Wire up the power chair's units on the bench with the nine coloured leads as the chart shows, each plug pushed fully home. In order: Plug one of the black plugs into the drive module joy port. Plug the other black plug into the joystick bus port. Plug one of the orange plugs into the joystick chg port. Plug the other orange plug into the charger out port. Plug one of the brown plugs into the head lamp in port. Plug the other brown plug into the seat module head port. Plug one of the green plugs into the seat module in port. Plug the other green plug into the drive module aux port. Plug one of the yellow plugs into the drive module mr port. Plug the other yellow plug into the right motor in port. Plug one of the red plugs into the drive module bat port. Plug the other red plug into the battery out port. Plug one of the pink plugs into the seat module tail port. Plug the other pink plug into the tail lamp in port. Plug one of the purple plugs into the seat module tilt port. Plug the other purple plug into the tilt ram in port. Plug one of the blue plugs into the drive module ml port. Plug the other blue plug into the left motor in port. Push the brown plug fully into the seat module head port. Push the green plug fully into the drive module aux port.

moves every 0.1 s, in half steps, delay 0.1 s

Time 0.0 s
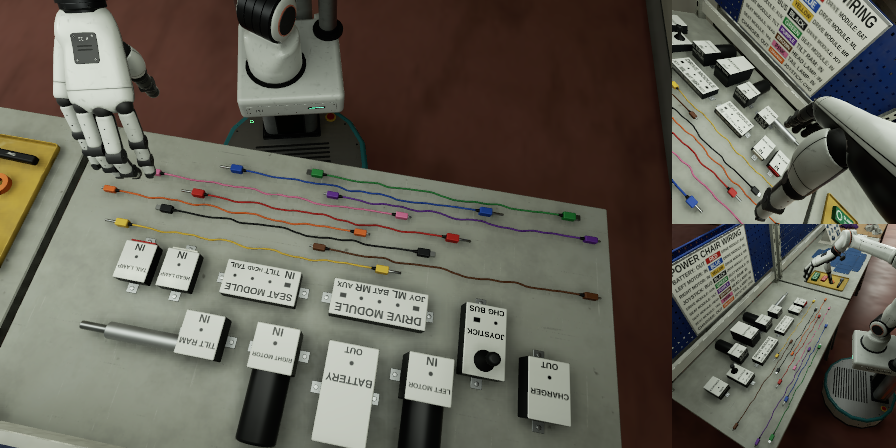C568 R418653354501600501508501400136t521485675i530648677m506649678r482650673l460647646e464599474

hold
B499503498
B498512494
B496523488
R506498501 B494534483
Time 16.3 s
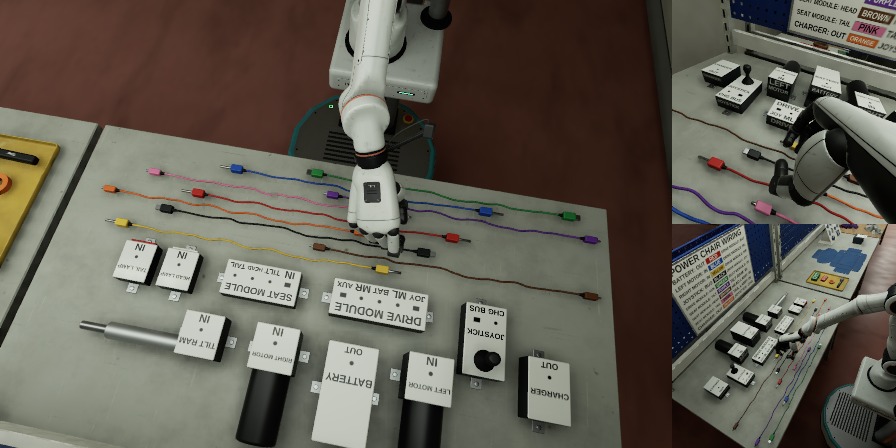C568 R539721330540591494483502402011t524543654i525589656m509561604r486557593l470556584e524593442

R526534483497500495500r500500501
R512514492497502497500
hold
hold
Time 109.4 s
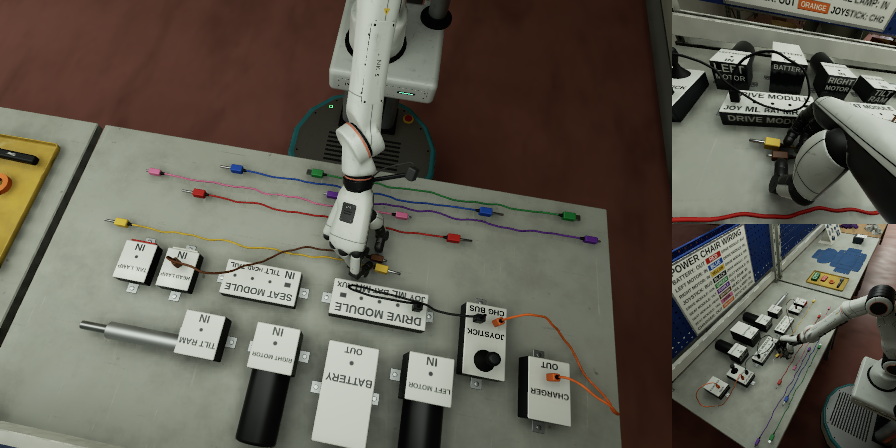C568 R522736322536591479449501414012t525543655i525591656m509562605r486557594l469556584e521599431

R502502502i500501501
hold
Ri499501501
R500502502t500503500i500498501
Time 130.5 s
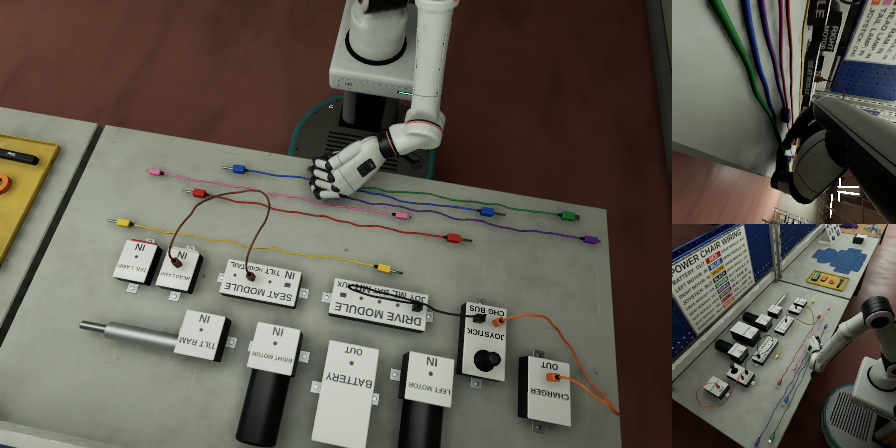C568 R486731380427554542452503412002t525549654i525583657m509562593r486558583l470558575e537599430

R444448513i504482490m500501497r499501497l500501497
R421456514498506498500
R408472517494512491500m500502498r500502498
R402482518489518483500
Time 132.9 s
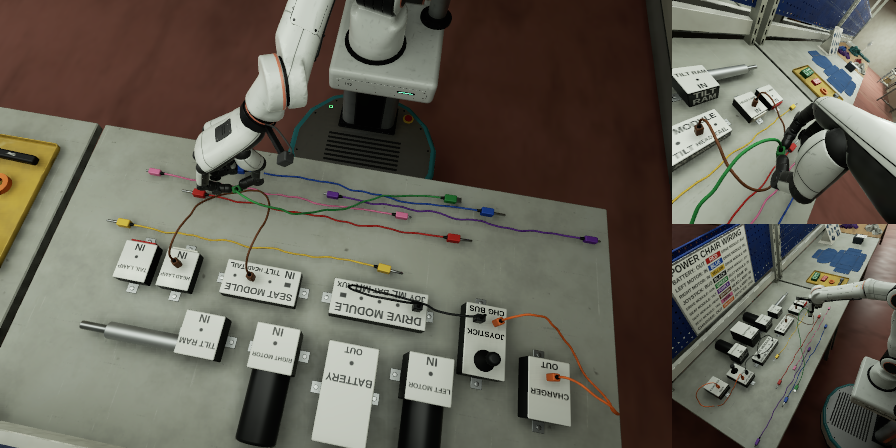C568 R450700346504599488401502488003t525549653i528583657m509564589r485561579l469559572e517591449

R548484426472522496500
R548488426472522498500
R549492423469524500500
R549498423469522500500
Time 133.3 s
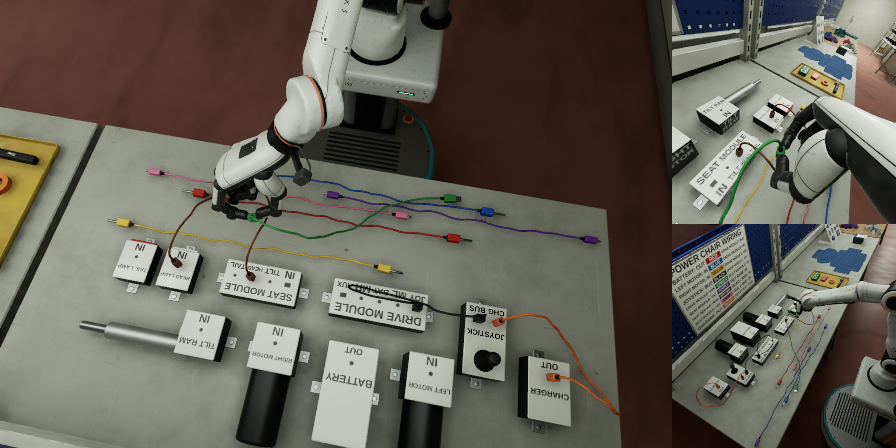C568 R460697328500594467400502506003t525549653i528583657m509564589r485561579l469559572e519593442

R549504423471520500500
R546516426475518501500
R541534433481516502500
R531552449487510501500
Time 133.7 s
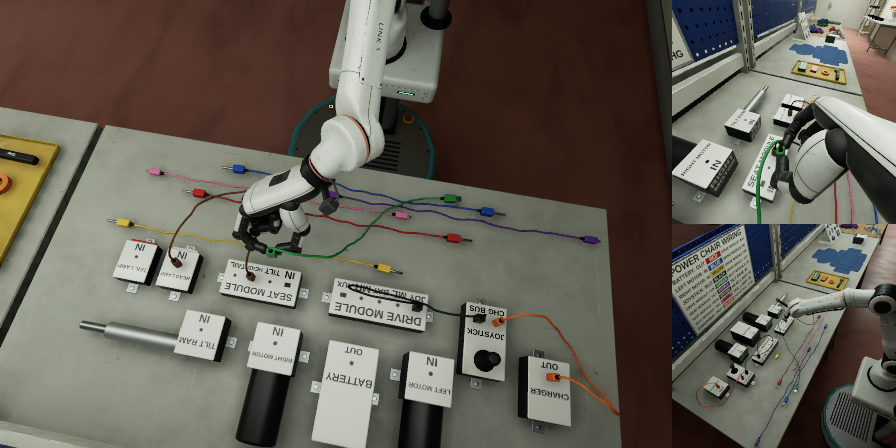C568 R470701310493587452402503521003t525549653i528583657m509564589r485561579l469559572e522599430

R518568471492504500500
R504566493
R500554502
R499532504t504516493
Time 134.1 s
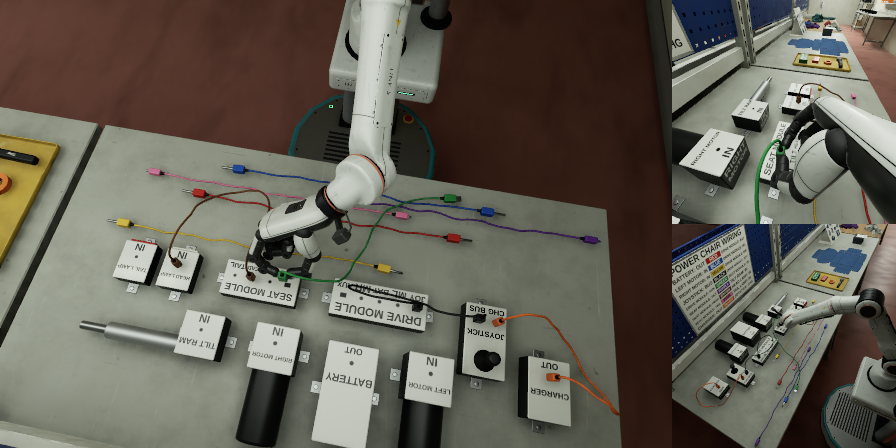C568 R472715306491586449403503522003t525549653i528583657m509564589r485561579l469559572e522604422

R499512504
hold
hold
hold
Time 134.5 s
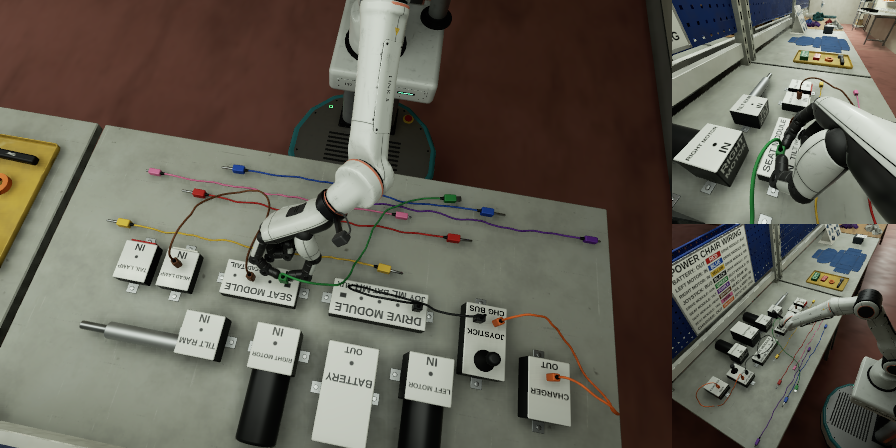C568 R472717306491586449403503522003t526549654i528583657m509564589r485561579l469559572e522605421

hold
R502514500501502504500
R504528499501504506500
R504528499
R502516500
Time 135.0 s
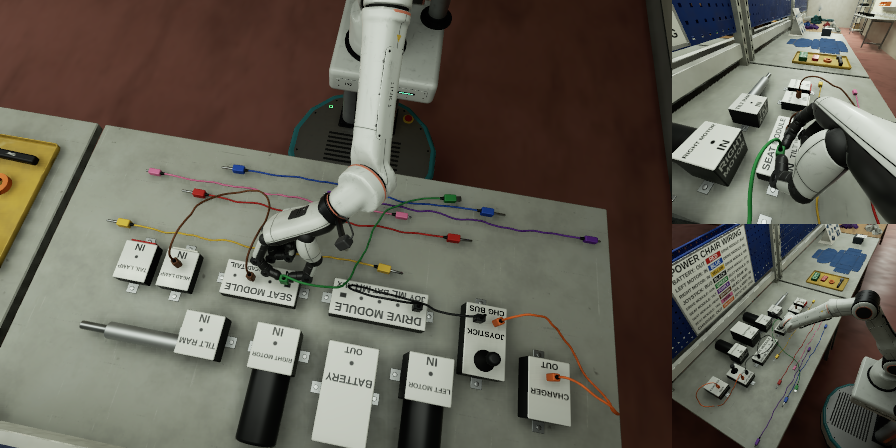C568 R472721306488586450403501524003t527549654i528583657m509564589r485561579l469559572e522607418

R501512504
R499512504
R500510502
R500510502
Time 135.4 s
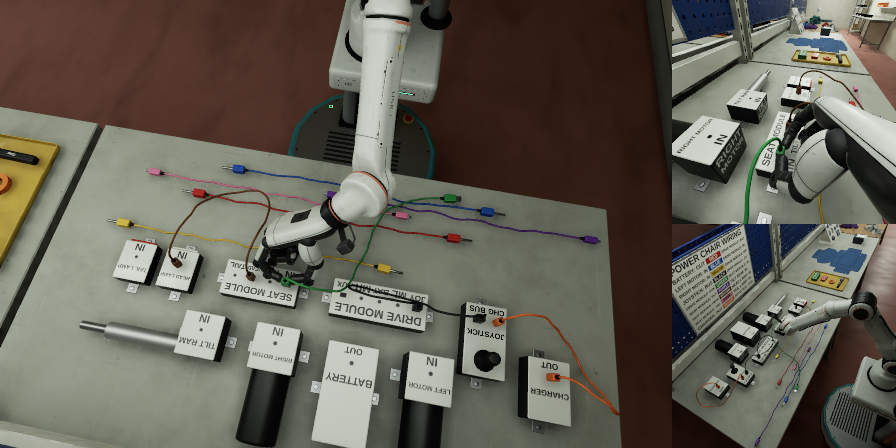C568 R473724306488586450403500524003t527549654i528583657m509564589r485561579l469559572e522608417

hold
R498506502
hold
hold
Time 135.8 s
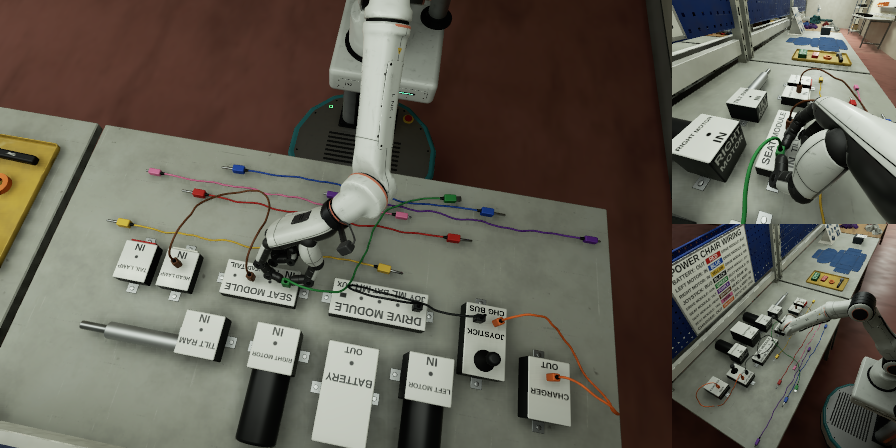C568 R473725306488586450403501524003t527549653i528583657m509564589r485561579l469559572e522609416

R500506502
R500508502
R500512500
R500516500
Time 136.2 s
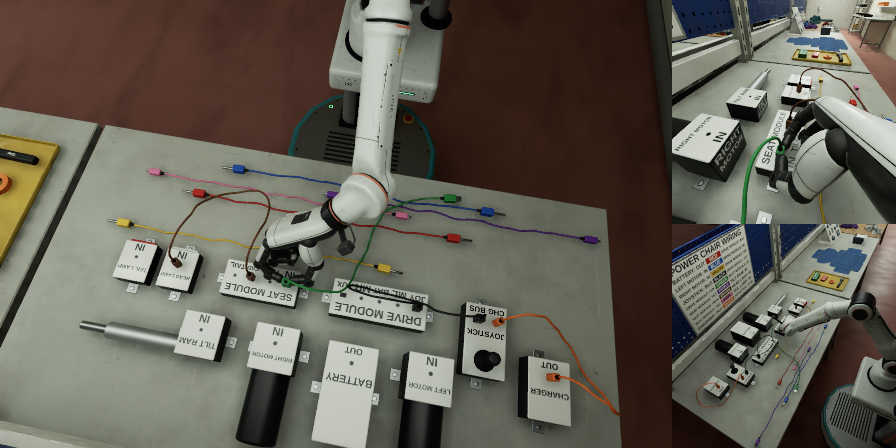C568 R473725306488586450403500524004t527549653i528583657m509564589r485561579l469559572e522609416

R500518500
R500520502
R500522500
R500522500
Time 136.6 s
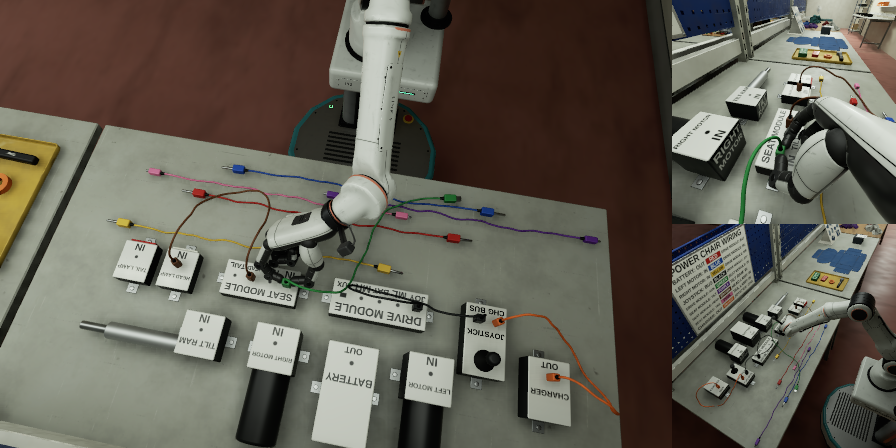C568 R473727306488585449403500524004t528548653i528583656m509564589r485561579l469559572e522610415

R500520500t499516494
R500522500
hold
R500522500
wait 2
R500510500t499509497i500491496
R500500502t500501500i500499500l500500501
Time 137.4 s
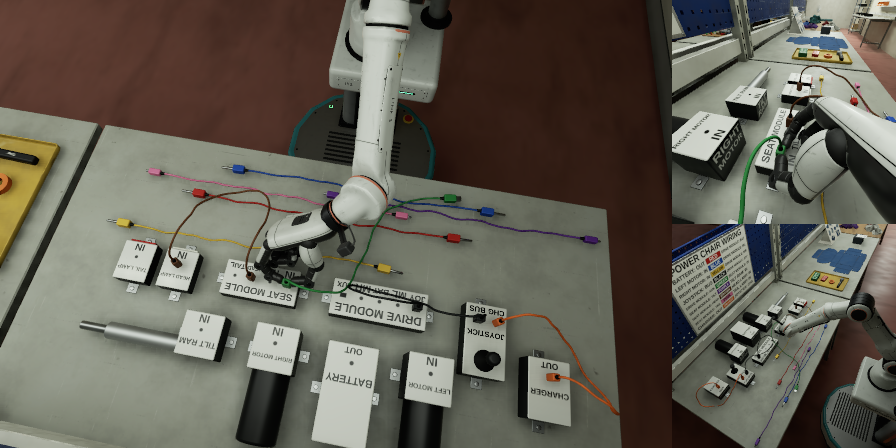C568 R473727306488585449403500524004t527548653i528582656m509564589r485561579l469559572e522610415

R500498502t500499500i500501500l500500501
Rt501498500i501501500l501500500
Rt500498500i500502500l501500499
Rt500497500i500502500
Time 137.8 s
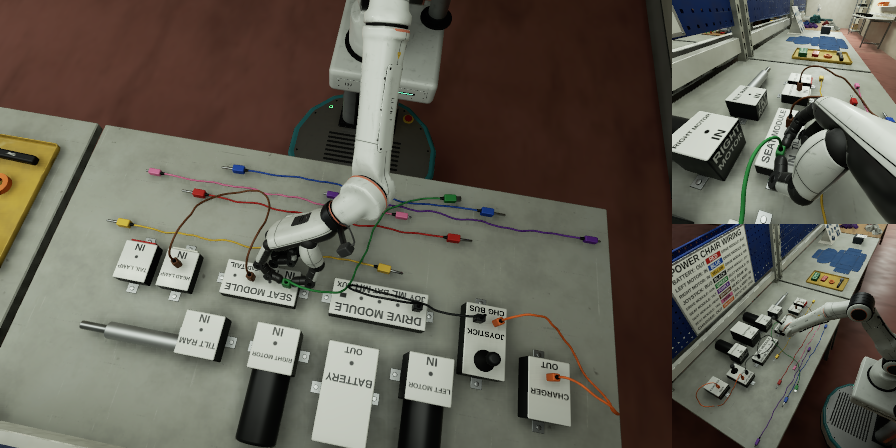C568 R473727306488586450403500524007t527546653i528584656m509564589r485561580l469559572e522609415

Rt499494500i499508500m500498506r501497504l501498503
R500496502t498495501i498507500m500497510r501496505l501497508
R501486506t498498501i497505500m500497511r500498509l501498506
R502474511498500502500m499500509r500499506
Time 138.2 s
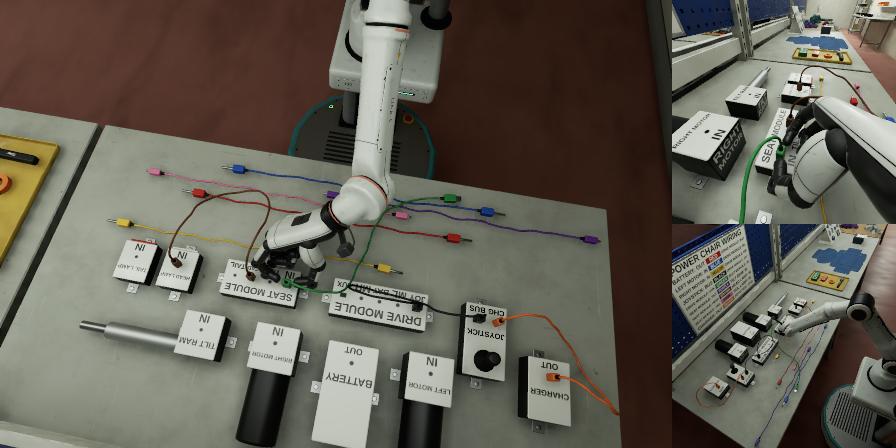C568 R473726306488586450403500524015t526540654i526592656m509561599r486557585l469556578e522609416

R503462517496500501500m499501506l500500502
R504456519496500499500t499501500r500500503l500500502
R508452522496500499500t499500500m500500502r500500503l500500502
R511454525496498501500r500500503l501500502
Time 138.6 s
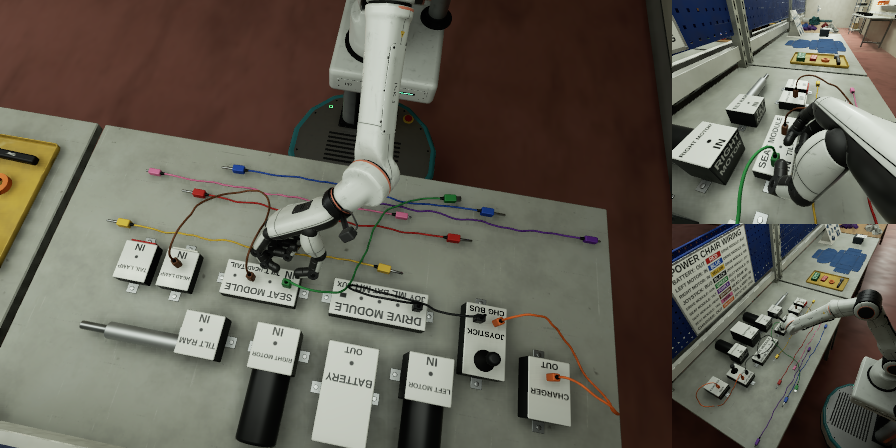C568 R474717310488584447403501524014t524541654i525592656m508562604r486557591l469556581e523603423

R515458526r500500503l501500502
R521464527498494500500l501500502
R529472529500486500500l500500502
R534480532504476501500
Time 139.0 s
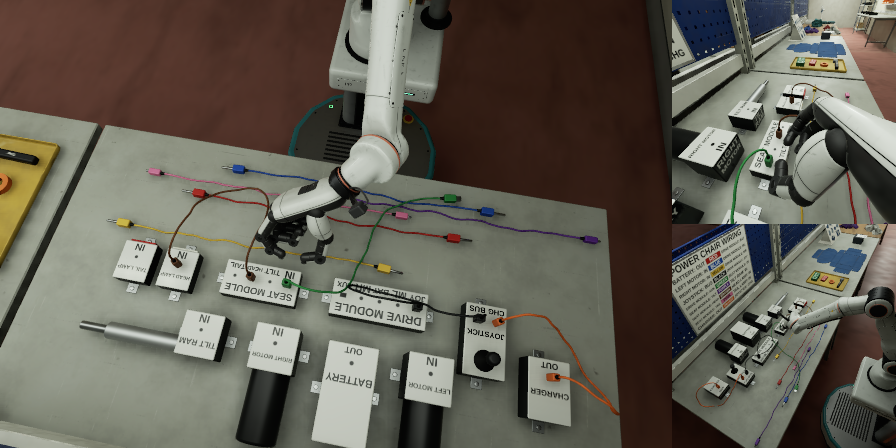C568 R479709315490583445402501518014t524541654i525592656m509561605r486557594l470556583e525597433

R538488531503468503500l500499502
R539492529503464503500l501499501
R539496529504464501500
R539500529502466500500
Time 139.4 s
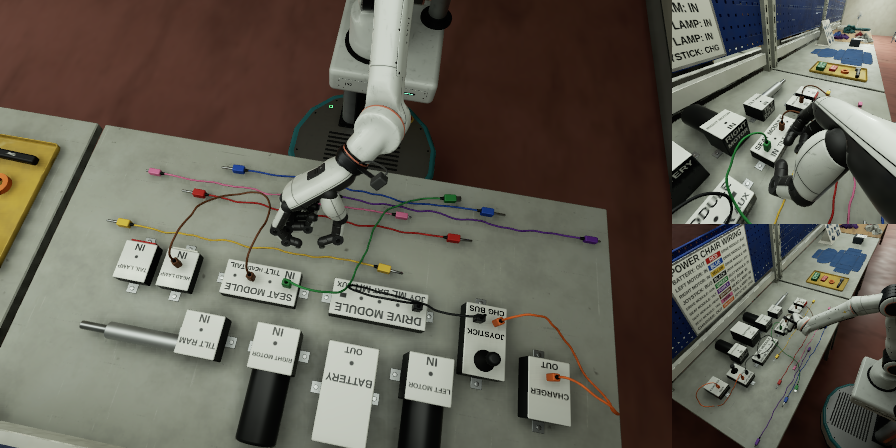C568 R488707321503584446400498492014t524541654i525592656m509561605r486557594l470555585e526592444

R541502529500466500500
R541502527500466500500
R539504527500468500500
R539506527500470498500
